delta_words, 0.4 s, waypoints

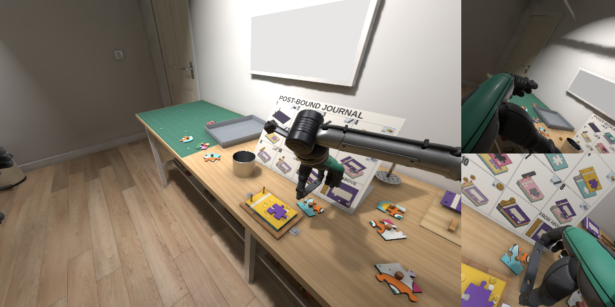R 206 339 370, -1 100 -2, 83 2 56, 89, tips 14 -1 125, 21 99 124, 4 108 125, -13 101 121, -27 95 107. L -357 165 205, 79 14 60, 50 41 -76, 96, tips 15 12 123, 21 -106 124, 4 -106 125, -13 -107 122, -28 -104 102. Base. Head 8 17. Camera 451, -2 52 85, 100 3 0

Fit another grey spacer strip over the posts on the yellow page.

R left 111 down 10 away 50 tipaway 0 close 15t502514501i499487502m500499500r500500500l500499500 L right 0 tipaway 0 B500500500
